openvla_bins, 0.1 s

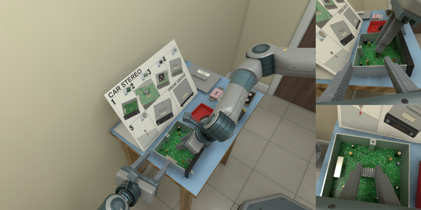R 94 154 857, -34 35 87, 59 -65 49, 29. L -1 196 770, 45 -32 83, 88 33 -35, 70. Base. Camera 815, -7 -64 -77

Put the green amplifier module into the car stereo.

129 129 131 128 128 128 0 128 128 128 128 128 128 140 128 128 128
